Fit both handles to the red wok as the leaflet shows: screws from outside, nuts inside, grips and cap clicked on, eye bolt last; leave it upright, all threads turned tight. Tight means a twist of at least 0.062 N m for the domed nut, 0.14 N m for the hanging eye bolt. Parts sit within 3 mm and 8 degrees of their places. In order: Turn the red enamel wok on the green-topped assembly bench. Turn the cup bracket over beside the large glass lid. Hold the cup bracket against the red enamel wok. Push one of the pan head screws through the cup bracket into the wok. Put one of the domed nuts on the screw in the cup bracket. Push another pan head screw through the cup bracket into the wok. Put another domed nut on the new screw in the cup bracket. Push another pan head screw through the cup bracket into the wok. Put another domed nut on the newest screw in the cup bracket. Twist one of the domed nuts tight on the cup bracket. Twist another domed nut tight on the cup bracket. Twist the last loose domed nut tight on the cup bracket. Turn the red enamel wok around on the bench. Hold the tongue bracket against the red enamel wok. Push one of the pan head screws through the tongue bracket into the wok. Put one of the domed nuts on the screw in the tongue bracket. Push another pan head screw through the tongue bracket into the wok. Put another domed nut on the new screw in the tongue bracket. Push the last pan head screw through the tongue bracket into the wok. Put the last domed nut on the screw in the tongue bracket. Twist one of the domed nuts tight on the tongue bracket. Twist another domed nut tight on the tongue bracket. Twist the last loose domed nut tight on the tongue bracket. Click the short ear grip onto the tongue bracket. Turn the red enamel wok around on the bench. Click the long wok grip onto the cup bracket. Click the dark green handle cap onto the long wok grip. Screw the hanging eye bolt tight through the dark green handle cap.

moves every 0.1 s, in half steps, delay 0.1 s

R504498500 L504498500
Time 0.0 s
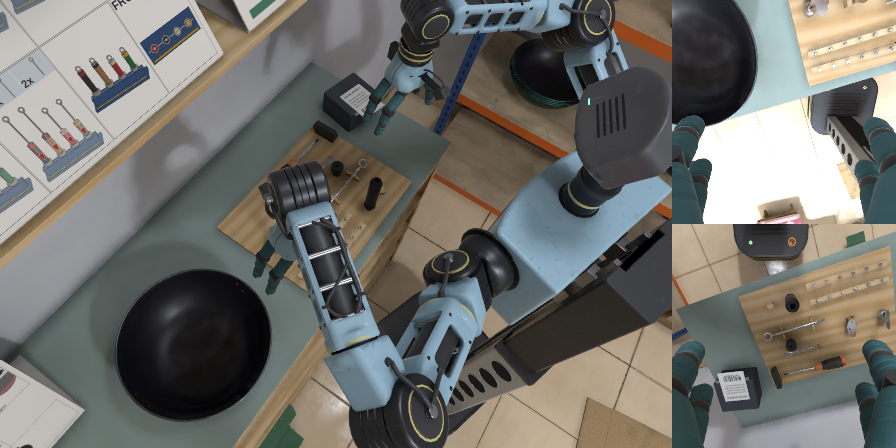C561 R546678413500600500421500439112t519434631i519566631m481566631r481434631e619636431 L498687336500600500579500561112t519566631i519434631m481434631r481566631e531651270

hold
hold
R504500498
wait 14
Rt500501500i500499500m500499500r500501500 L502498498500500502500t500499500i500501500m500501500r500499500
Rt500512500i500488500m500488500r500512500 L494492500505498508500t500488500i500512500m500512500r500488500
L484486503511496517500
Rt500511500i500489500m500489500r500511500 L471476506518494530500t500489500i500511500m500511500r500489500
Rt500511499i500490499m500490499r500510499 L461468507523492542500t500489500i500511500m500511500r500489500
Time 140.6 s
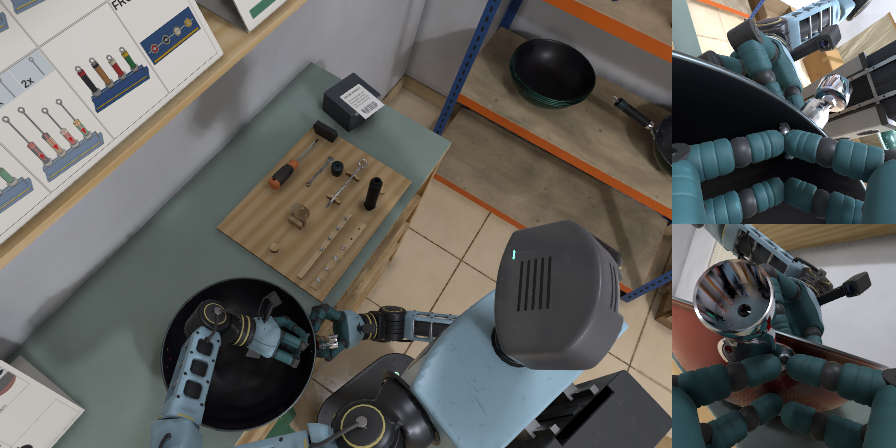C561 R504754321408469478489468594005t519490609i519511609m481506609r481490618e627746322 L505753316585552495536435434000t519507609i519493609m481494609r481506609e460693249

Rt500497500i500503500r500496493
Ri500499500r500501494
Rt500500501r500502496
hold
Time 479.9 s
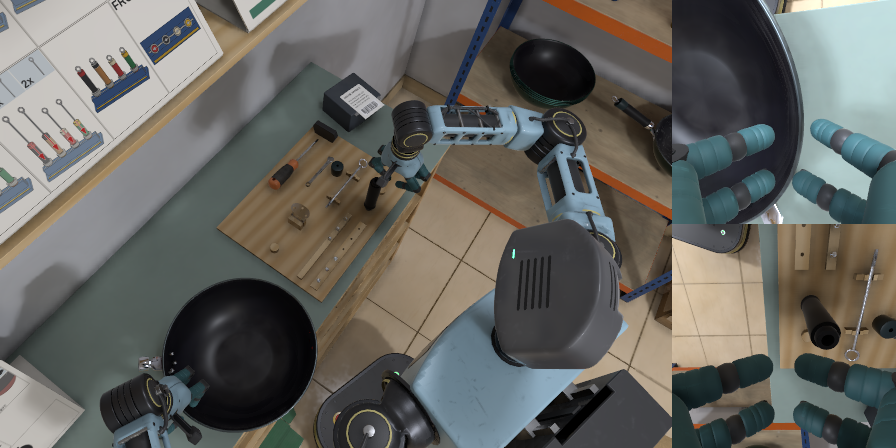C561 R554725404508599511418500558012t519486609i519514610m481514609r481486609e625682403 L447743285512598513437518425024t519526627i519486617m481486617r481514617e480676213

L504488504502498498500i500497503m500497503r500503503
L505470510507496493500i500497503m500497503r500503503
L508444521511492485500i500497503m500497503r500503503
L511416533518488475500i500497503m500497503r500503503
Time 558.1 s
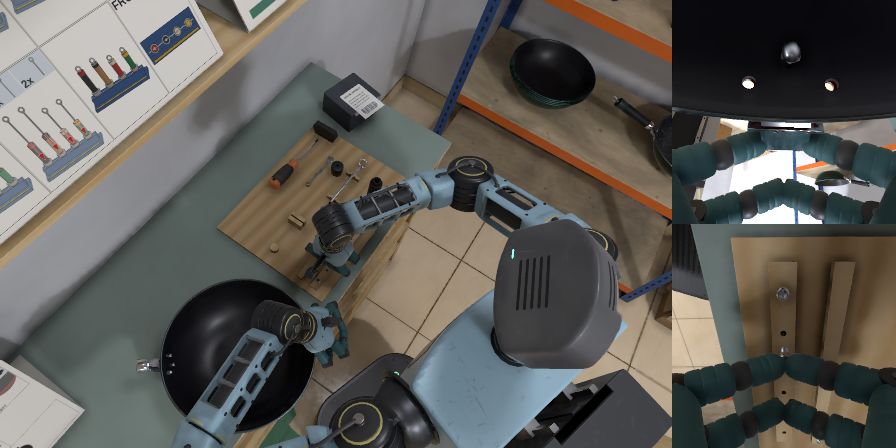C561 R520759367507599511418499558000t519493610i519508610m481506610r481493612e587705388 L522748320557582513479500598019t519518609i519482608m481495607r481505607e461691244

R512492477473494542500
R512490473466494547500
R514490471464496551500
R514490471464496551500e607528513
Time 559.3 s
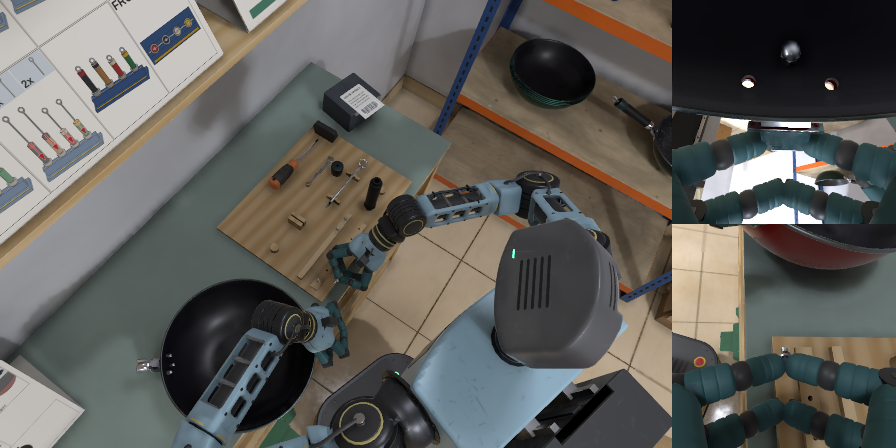C561 R523754353439569462428471563000t519493610i519508610m481506610r481493612e631718390 L522748320557581513478500598019t519518609i519482608m481495607r481505607e461691244

R509494469460508551500
R509496469460510551500
R508496471462514551500
R508498471462516549500
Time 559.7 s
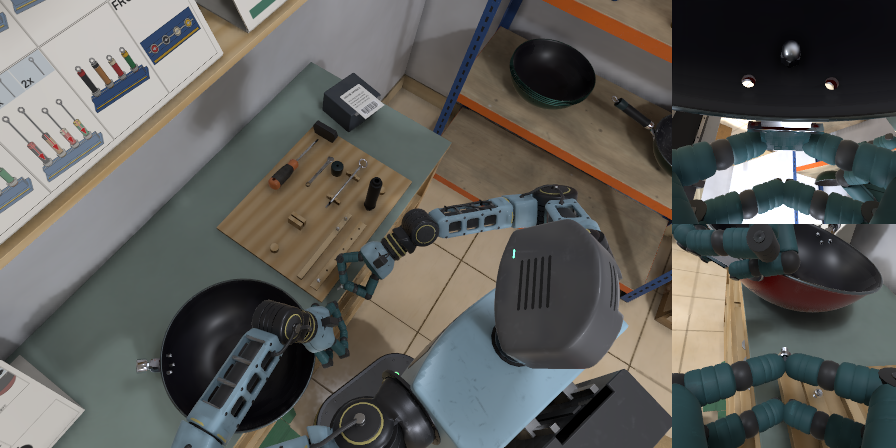C561 R523753348424544452437468571000t519493610i519508610m481506610r481493612e642722384 L522748320557582513479500598019t519518609i519482608m481495607r481505607e461691244

R507498468460518549500
R507498468460520549500
R507498466460524549500
R509498469460526547500
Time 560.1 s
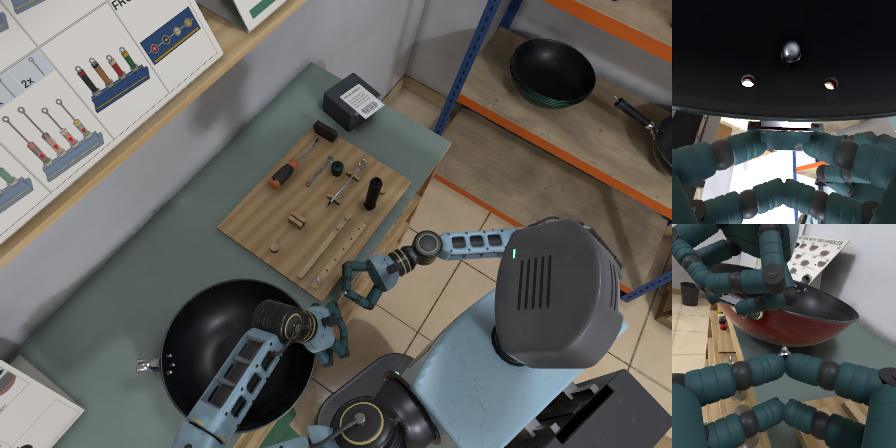C561 R524751343412508453453471583000t519493610i519508610m481506610r481493612e648733366 L522748320556582513479500598019t519518609i519482608m481495607r481505607e461691244

R505498466462526545500
R497504466469522538500
R483510461476518528500
R469518457485512517500
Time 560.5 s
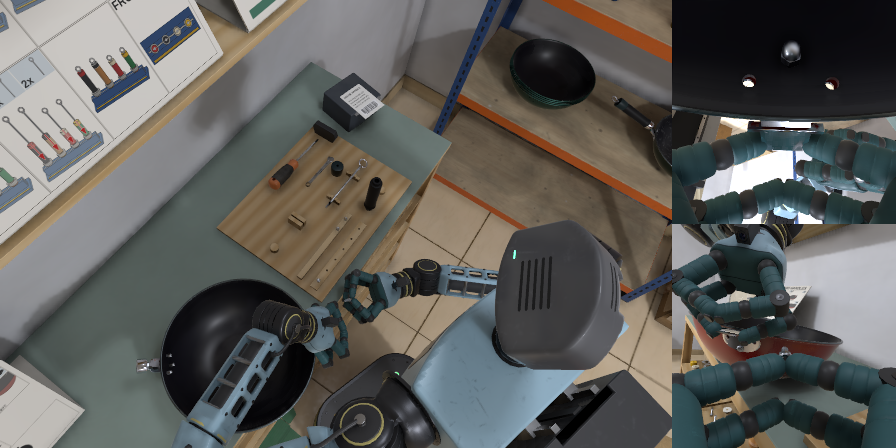C561 R525750338409478466470480593000t519493610i519508610m481506610r481493612e647742341 L522748320556582513479500598019t519518609i519482608m481495607r481505607e461691244

R460524455
R454528452498502504500
R452530452e447512480
R457526458
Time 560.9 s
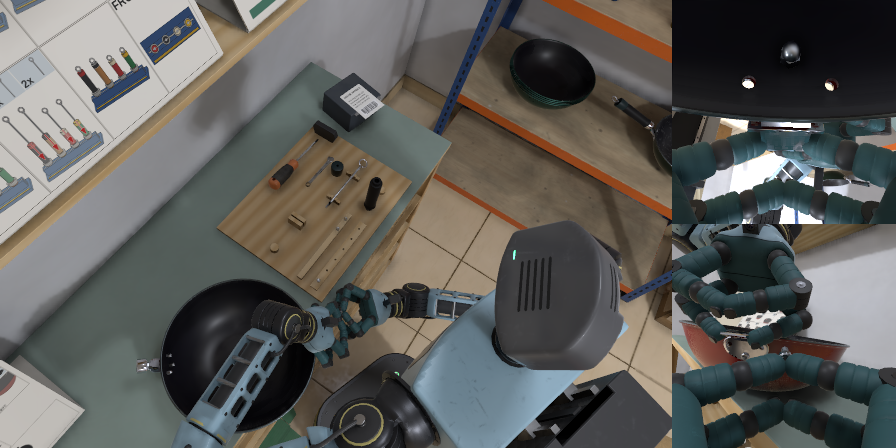C561 R519754331409469473476484596000t519493610i519508610m481506610r481493612e639745330 L522748320556582513479500598019t519518609i519482608m481495607r481505607e461691244

R467520467
R482512478
hold
hold
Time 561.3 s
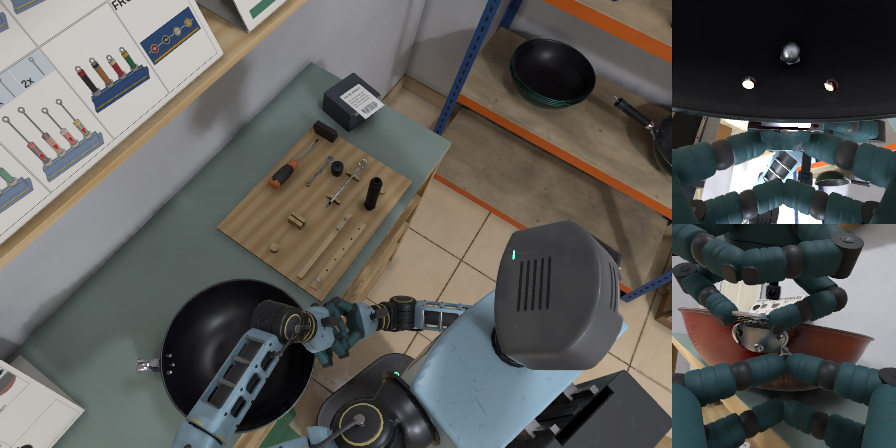C561 R512758325409468472476484596000t519493610i519508610m481506610r481493612e632746327 L522748320557582513479500598019t519518609i519482608m481495607r481505607e461691244

hold
hold
hold
hold
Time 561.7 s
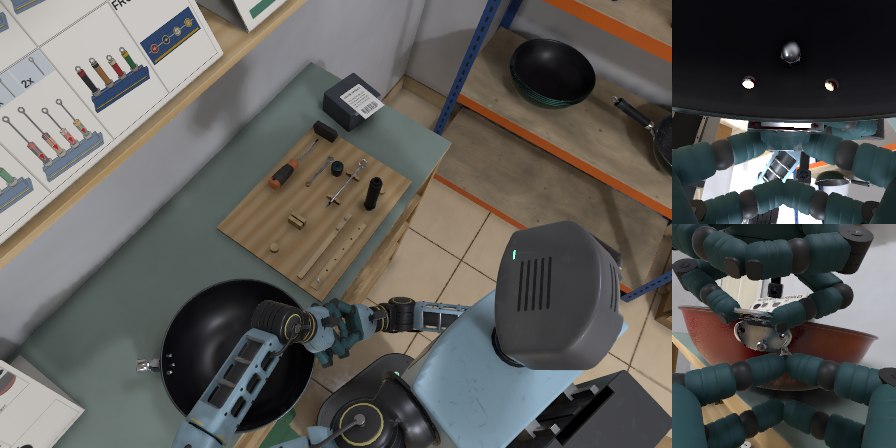C561 R512758325409469472476484596000t519493610i519508610m481506610r481493612e632746327 L522748320557582513479500598019t519518609i519482608m481495607r481505607e461691244

hold
L502498502
hold
hold
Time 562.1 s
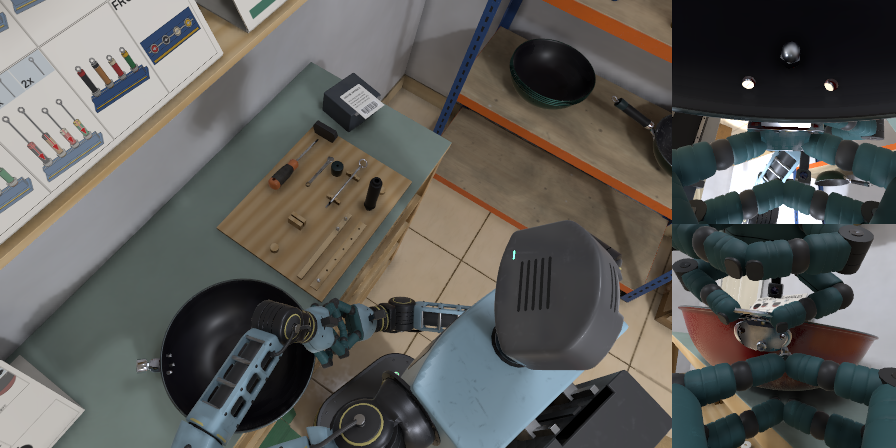C561 R512758325409469472476484596000t519493610i519508610m481506610r481493612e632746327 L522748320557582513479500598019t519518609i519482608m481495607r481505607e461691244

hold
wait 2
R498496498 Lt500490493i500515489
R494492498
R490488495
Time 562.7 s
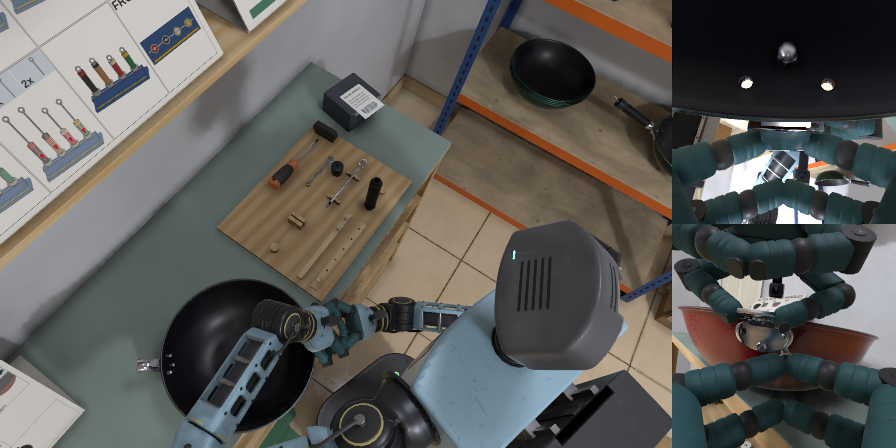C561 R512758325409469472476484596000t519493610i519508610m481506610r481493612e632746327 L522748320557582513479500598019t519518608i519482608m481495607r481505607e461691245

R487486493
R485486493500498500500
R487490493
R488494495
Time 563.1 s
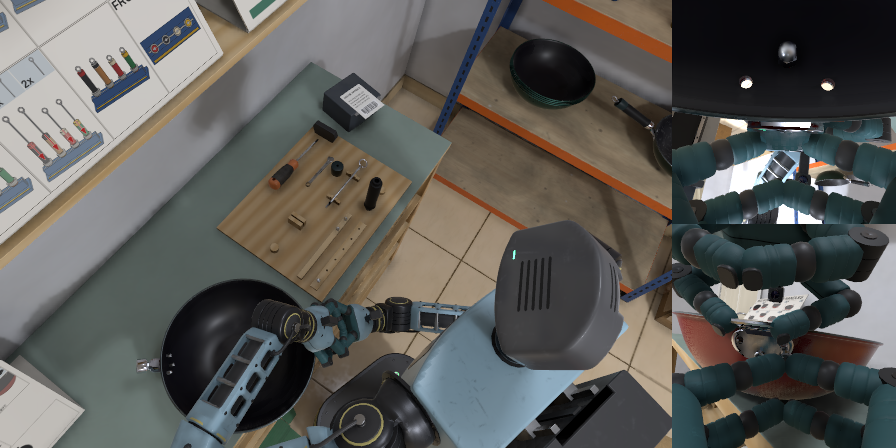C561 R510756324409469472476484596000t519493610i519508610m481506610r481493612e631747327 L522748320557582513479500598019t519518608i519482608m481495607r481505607e461691245

hold
R496498498
hold
hold
